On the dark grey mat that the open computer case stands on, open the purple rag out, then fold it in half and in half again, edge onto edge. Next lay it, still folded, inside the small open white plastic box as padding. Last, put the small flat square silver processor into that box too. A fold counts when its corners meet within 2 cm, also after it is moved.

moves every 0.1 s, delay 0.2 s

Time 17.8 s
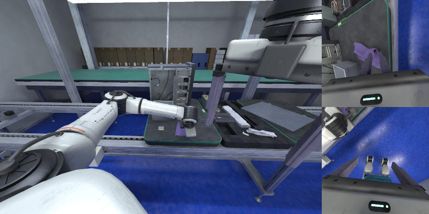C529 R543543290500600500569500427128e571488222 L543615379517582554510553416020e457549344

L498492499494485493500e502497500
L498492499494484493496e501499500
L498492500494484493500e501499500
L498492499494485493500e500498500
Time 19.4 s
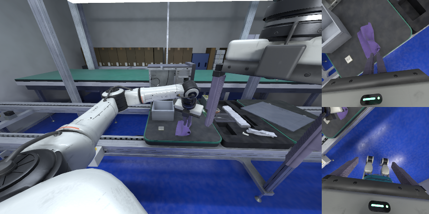C529 R543543290500600500569500427128e571488222 L539601378512594533589504454006e457546345

hold
hold
hold
L499504504498498500500
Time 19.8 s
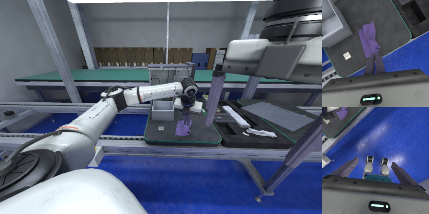C529 R543543290500600500569500427128e571488222 L539600378514594532592500460006e456546345

L497508510497496501504
L496512516495495501504
L494516521494494500494
L491521526492491500500
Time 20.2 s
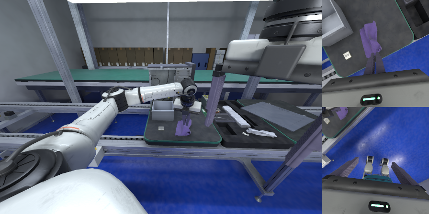C529 R543543290500600500569500427128e571488222 L538603382511595528594499465006e458547345

L490524530491490501500
L492525528491490501500
L493524524493491501500
L496524516497495500500
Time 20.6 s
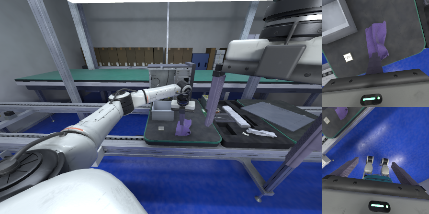C529 R543543290500600500569500427128e571488222 L534612392507598517597497477000e462549344

L498525507499498500500
L499521502
L499515501
L500511501
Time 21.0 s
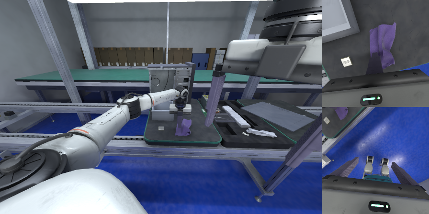C529 R543543290500600500569500427128e571488222 L533624398506599512599496485000e470554343

L501509500501500500513
L504506499
L506504499500500500526
L506504499
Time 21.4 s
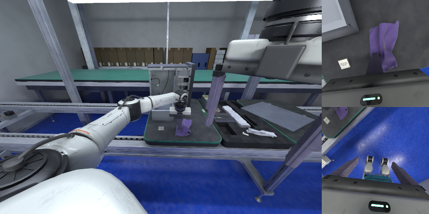C529 R543543290500600500569500427128e571488222 L533627398506599513599496485000e470555343

L504505499500500502513
L506504499
L506504499500500501513
L509504498
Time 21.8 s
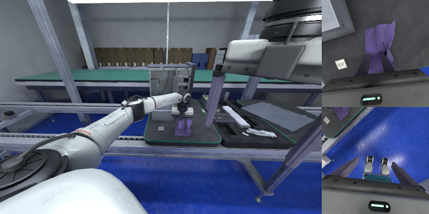C529 R543543290500600500569500427128e571488222 L536627398505599513599498484039e474555342

L507504499500500500512
L509504498500500500500
L507504499500500500513
L509504498
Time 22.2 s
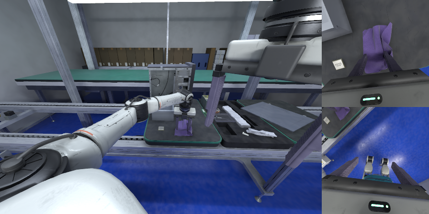C529 R543543290500600500569500427128e571488222 L539627397503599513599499485064e479554341

L507504499500500500513
L510504499
L507504499499500500512
L509504499
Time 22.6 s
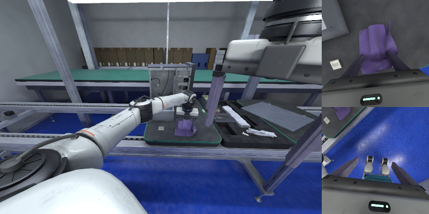C529 R543543290500600500569500427128e571488222 L542627397502599514599500484090e483554339

L507504499500500499513
L509504499
L507504499500500499512
L510504498
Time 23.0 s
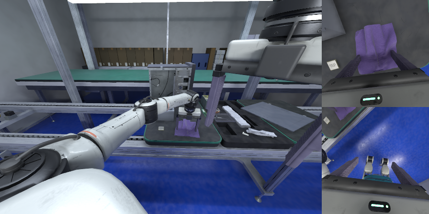C529 R543543290500600500569500427128e571488222 L545627396502599513599500484116e488554338

L507504499
L506504499
L504503500
L503497500
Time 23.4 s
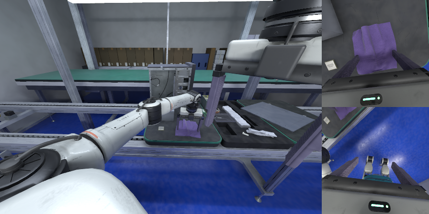C529 R543543290500600500569500427128e571488222 L548627396502599514599500484128e491554336

L503489499500500499497
L500477497501499499496
L499469492502498499500
L497470485504497500495
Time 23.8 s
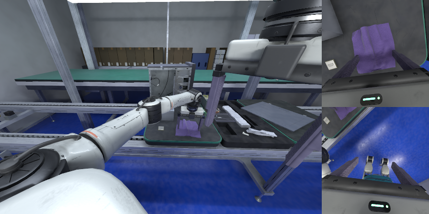C529 R543543290500600500569500427128e571488222 L548621395503599514599499485123e489551337

L497475477505497500500
L495478474506496500494
L495478473507496499500
L496480475506496499500
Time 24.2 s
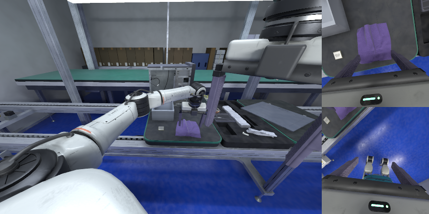C529 R543543290500600500569500427128e571488222 L547610386502597523599500490112e476548342

L498485480504497500500
L499490487503498501500
hold
L500499499500500500497
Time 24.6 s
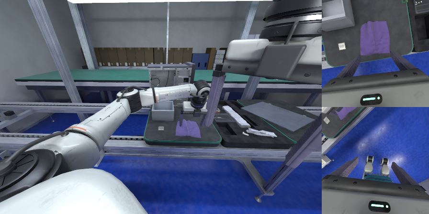C529 R543543290500600500569500427128e571488222 L546603378502595530600500494112e471546343

L500500500
hold
hold
hold
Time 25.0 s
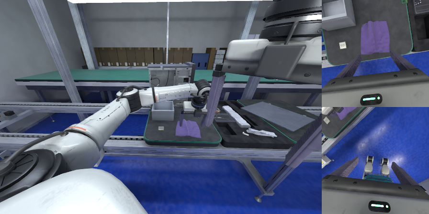C529 R543543290500600500569500427128e571488222 L546602377502595531600500494109e471545343

hold
L501502505
L502505512501500500500
L503508520503501500500
L503510527504501500497
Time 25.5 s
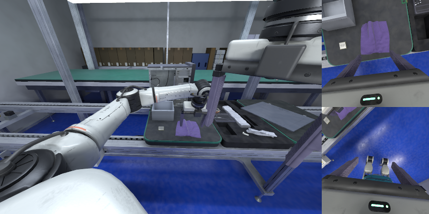C529 R543543290500600500569500427128e571488222 L546603379502595531600500494109e472545343

L504512534504502499500
L505514541505502499500
L506515544506502499500
L506516544507502499497
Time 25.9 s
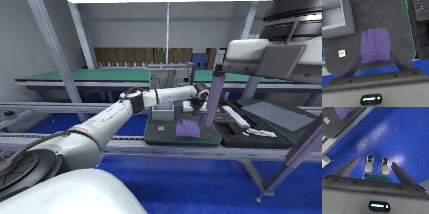C529 R543543290500600500569500427128e571488222 L547608392503593536600500492106e476548342

L506515542507502499500
L505515537506502499500
L504519525504502499500
L502522514503501499500
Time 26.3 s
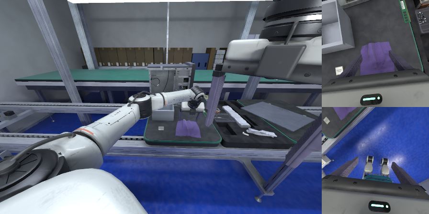C529 R543543290500600500569500427128e571488222 L550615411504590543599500489103e486551339

L501520506
L501516502
L501512500
L501510500500500500508
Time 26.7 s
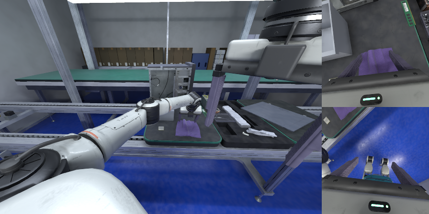C529 R543543290500600500569500427128e571488222 L550623416505589546599500488103e489554337

L501505500501499500500
L503505500502498499516
L503505501502497499500
L501505501501496500509
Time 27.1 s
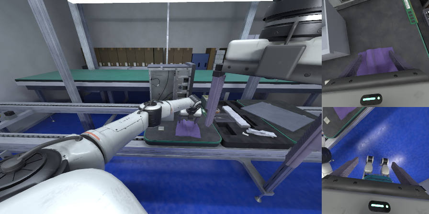C529 R543543290500600500569500427128e571488222 L551626416505588547599500489108e491556336

L502505501501496499500
L501505500502497499500
L501505500
L501504500
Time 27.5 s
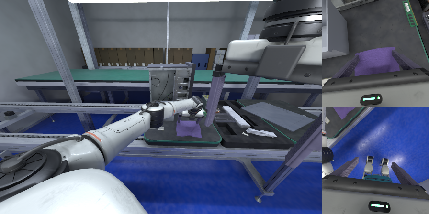C529 R543543290500600500569500427128e571488222 L552626417503586551600500494128e493556335

L501499500
L501492499499499500497
L501481497
L500473492499500499473
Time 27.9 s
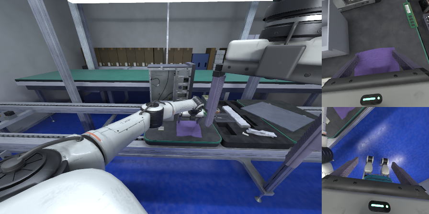C529 R543543290500600500569500427128e571488222 L552625416503586551600500494128e493556335

L499475480497500500500
L499479467494500500462
L500482459492500500500
L499483456492500501468
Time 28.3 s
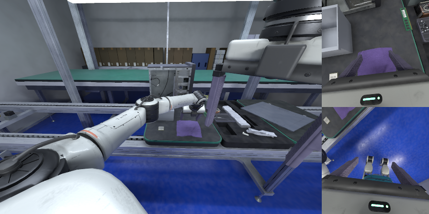C529 R543543290500600500569500427128e571488222 L552615410502587548600500495091e485550339

L499484456492500501500
Re500500499 L499485458492500501479e492489503
L500488463493500501500
L500489470494499501493
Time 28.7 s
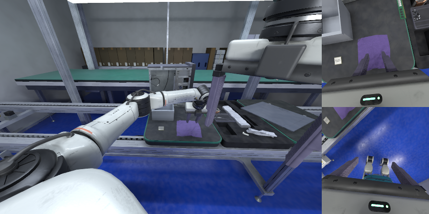C529 R543543290500600500569500427128e571488222 L552607391502592539600500495038e479546341

L500492477495499500500
L500495485496500500500
L500498492
hold
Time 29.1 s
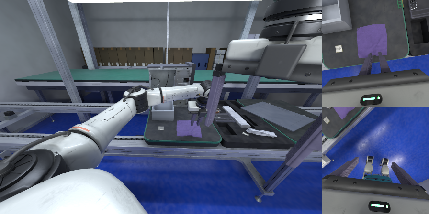C529 R543543290500600500569500427128e571488222 L552603379502595532600500495025e478544342

L500500500
hold
hold
L504503504501500500500
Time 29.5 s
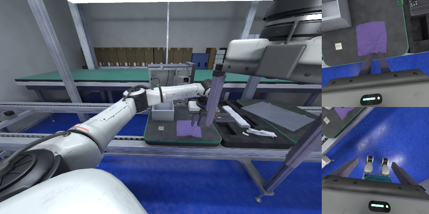C529 R543543290500600500569500427128e571488222 L552602378501595530600500495025e478544342

L508506509503501500500
L513510514504501501500
L517513519505501501500
L523517524506501501500
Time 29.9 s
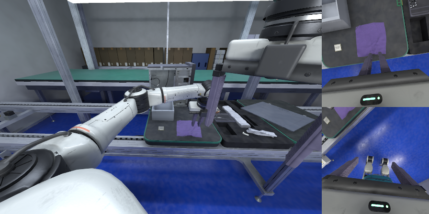C529 R543543290500600500569500427128e571488222 L554604380502595532600500495025e480545341

L525519528508501501500
L526520528508502500500
L523520525507502500500
L515522517505501500500
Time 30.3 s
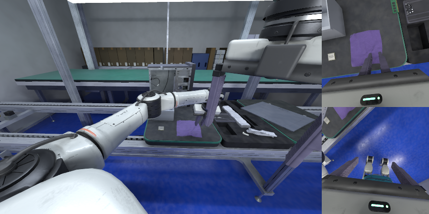C529 R543543290500600500569500427128e571488222 L563611390500592540600503494025e493547336

L509523509504500500500
L504521504
L502516501
L500513501
